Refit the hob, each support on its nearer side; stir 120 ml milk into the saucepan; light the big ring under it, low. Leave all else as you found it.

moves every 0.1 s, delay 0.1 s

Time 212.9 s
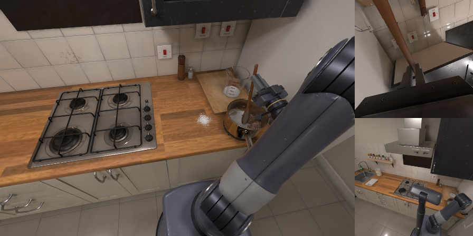C551 R578595384466481592406499466010e566535300 E490552

hold
hold
hold
hold
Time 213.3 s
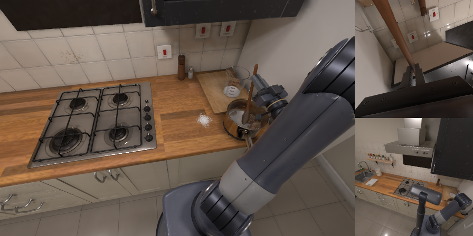C551 R578595384466481592406499466010e566535300 E490552

hold
R501501499
R511507496
R521512496
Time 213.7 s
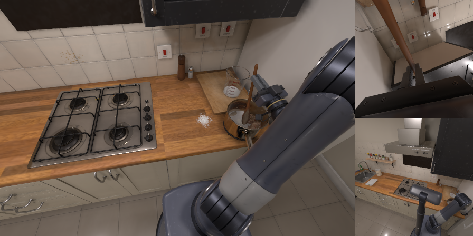C551 R579596383466481592406499465010e568536301 E490552

R524509512
R515503530
R491501535
R466499527
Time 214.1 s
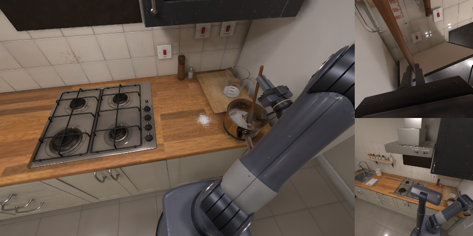C551 R586599391466481592406499465010e571540307 E490552

R453499507
R453499484
R467499463
R484499452
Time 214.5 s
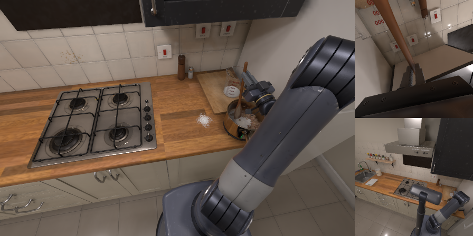C551 R570599393467481592406499466010e563537307 E490552

R509499452
R529499459
R544500476
R551500497
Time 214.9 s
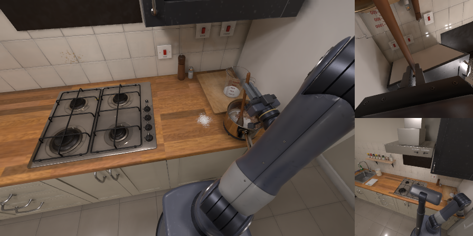C551 R574599372467481592406499466010e568534296 E490552

R546501521
R533500538
R509500547
R487500549
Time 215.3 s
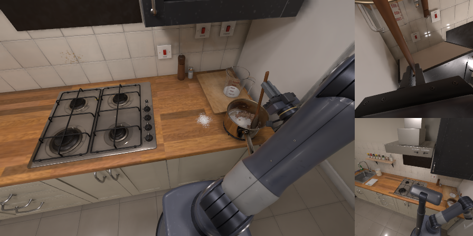C551 R590599383466481592406499465010e574540303 E490552

R467499536
R454499520
R451499496
R456499475
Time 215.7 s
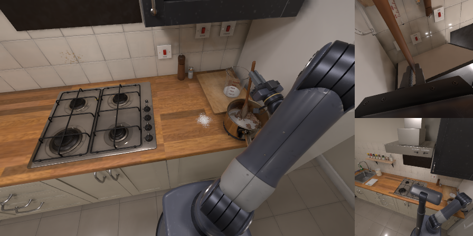C551 R575599396466481592406499466010e565538308 E490552

R473499458
R494499450
R517499453
R535499465
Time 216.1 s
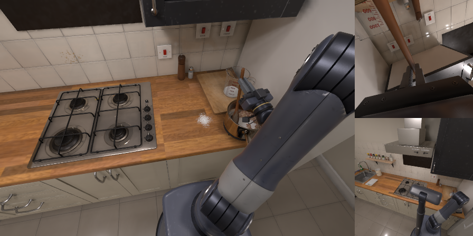C551 R567599378467482592406499466010e564533298 E490552

R547500486
R551500507
R541501528
R523500543
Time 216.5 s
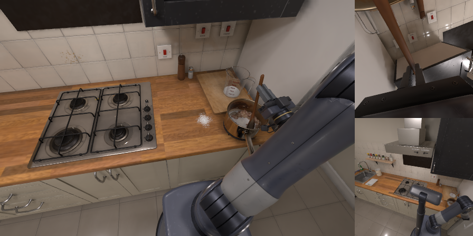C551 R587599375466481592406499465010e573538299 E490552

R500500549
R479500546
R461500530
R451499511
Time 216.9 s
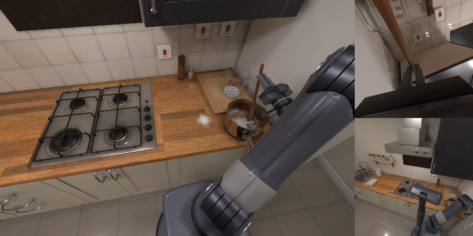C551 R584599394466481592406499465010e569540308 E490552

R452499487
R462499467
R482499454
R503499450
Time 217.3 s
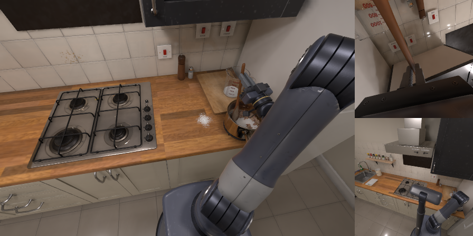C551 R566599386467482593406499466010e562534302 E490552

R526499458
R541500472
R550501494
R548500516
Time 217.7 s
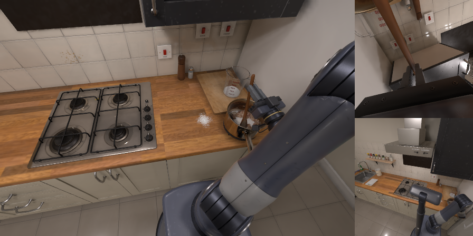C551 R578599371466481592406499466010e570535297 E490552

R533500535
R515500547
R492500549
R471499540
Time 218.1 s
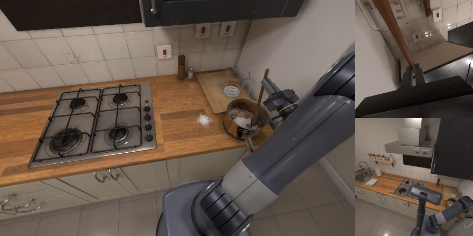C551 R590599388466481592406499465010e573540305 E490552

R456499522
R450499501
R456499478
R468499461
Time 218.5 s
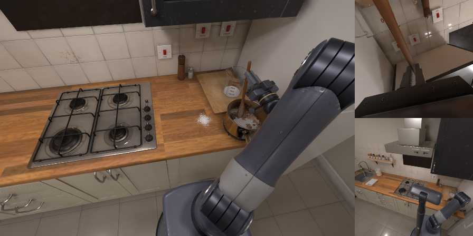C551 R574599395467481592406499466010e565538308 E490552

R491499452
R512499451
R533500463
R546500480
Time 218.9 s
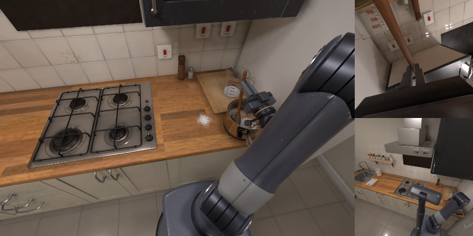C551 R570599374467481592406499466010e566533297 E490552

R550500503
R544500524
R525500541
R506500549
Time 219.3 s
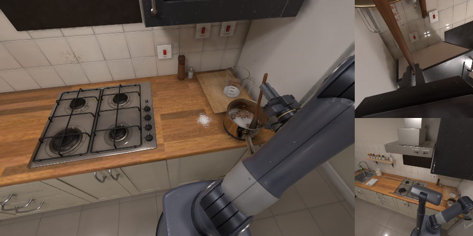C551 R589599379466481592406499465010e574539301 E490552

R482500545
R464500534
R452499514
R449499493
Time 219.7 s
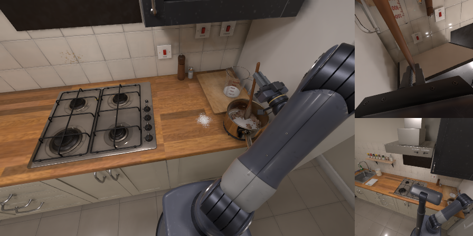C551 R580599396466481592406499465010e567539308 E490552

R460499470
R476499456
R504499457
R526499467
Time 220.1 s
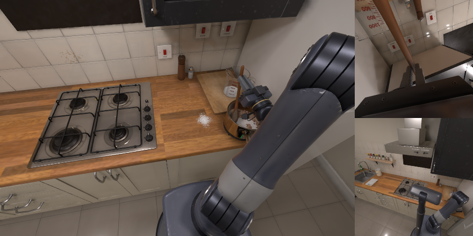C551 R566599382467481593406499466010e563534301 E490552

R533500490
R530500510
R519501512
hold
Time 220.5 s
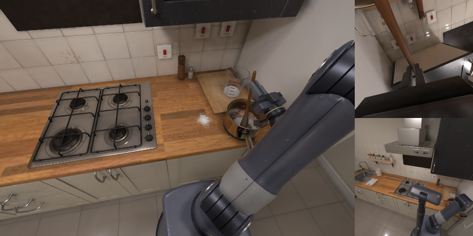C551 R579599380466481592406499465010e569536301 E490552

hold
hold
R500499500
hold
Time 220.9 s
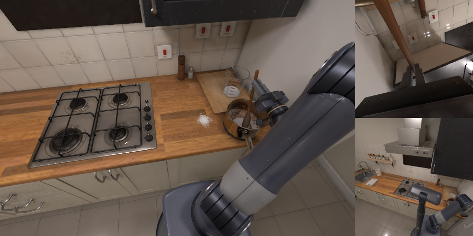C551 R579599380466481592406499466010e569536301 E490552

hold
hold
hold
hold
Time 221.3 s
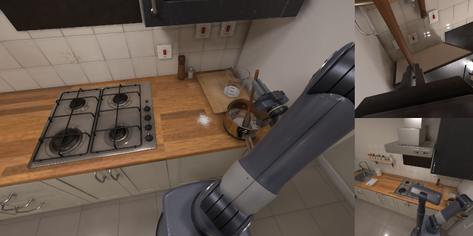C551 R579599380466481592406499466010e569536301 E490552

hold
hold
hold
hold
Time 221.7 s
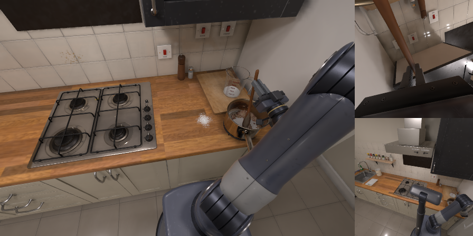C551 R579599380466481592406499466010e569536301 E490552

hold
hold
hold
hold
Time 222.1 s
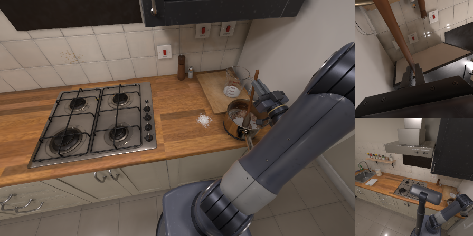C551 R579599380466481592406499466010e569536301 E490552

hold
hold
hold
hold
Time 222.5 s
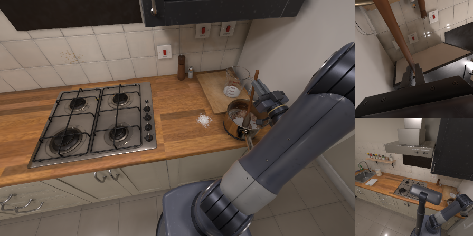C551 R579599380466481592406499466010e569536301 E490552

hold
hold
hold
hold
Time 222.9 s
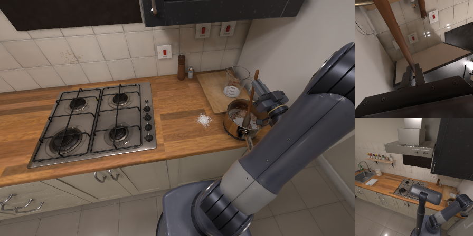C551 R579599380466481592406499466010e569536301 E490552

hold
hold
hold
hold
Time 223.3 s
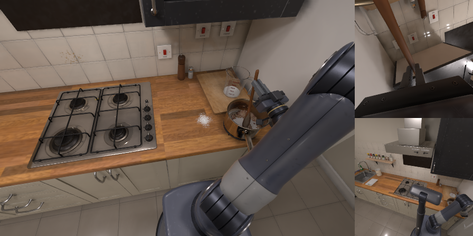C551 R579599380466481592406499466010e569536301 E490552

hold
hold
hold
hold
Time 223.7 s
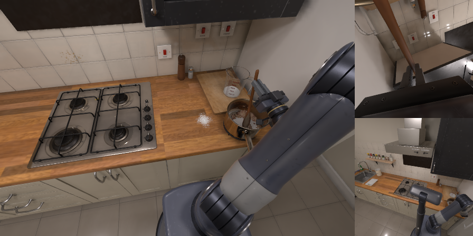C551 R579599380466481592406499466010e569536301 E490552

hold
hold
hold
hold
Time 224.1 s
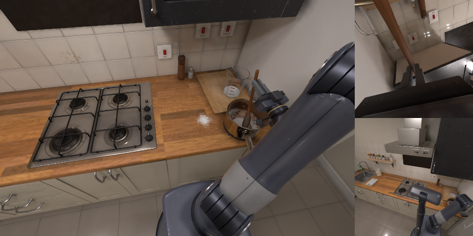C551 R579599380466481592406499466010e569536301 E490552

hold
hold
hold
hold
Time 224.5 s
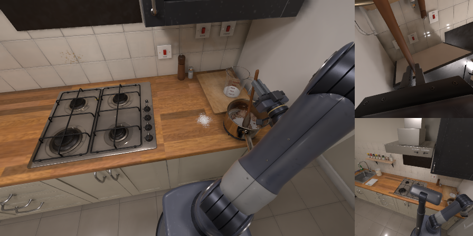C551 R579599380466481592406499466010e569536301 E490552

hold
hold
hold
hold
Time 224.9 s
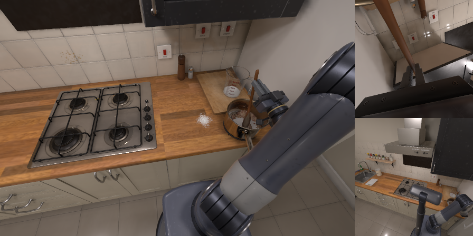C551 R579599380466481592406499466010e569536301 E490552

hold
hold
hold
hold
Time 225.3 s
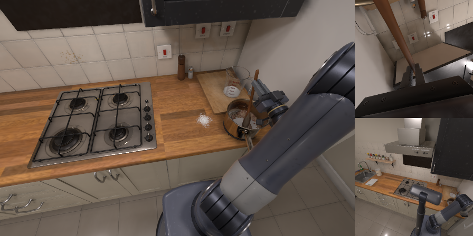C551 R579599380466481592406499466010e569536301 E490552

hold
hold
hold
hold
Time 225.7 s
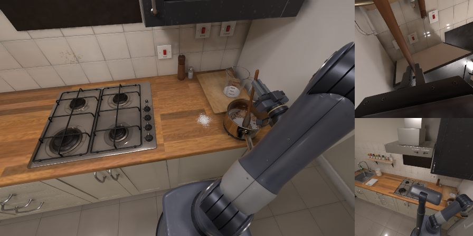C551 R579599380466481592406499466010e569536301 E490552

hold
hold
hold
hold
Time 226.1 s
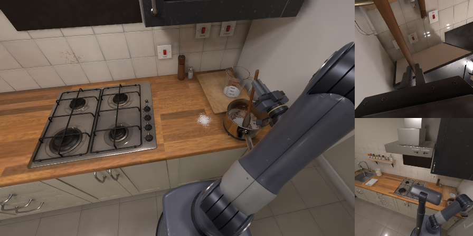C551 R579599380466481592406499466010e569536301 E490552

hold
R499489502
R498478504
R496468506
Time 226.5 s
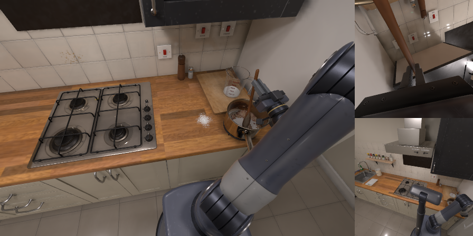C551 R579596381466481592406499465010e565534298 E490552

R496464510499500499500
R491475522494502497500
R485492535488503496500
R480503546484504495500
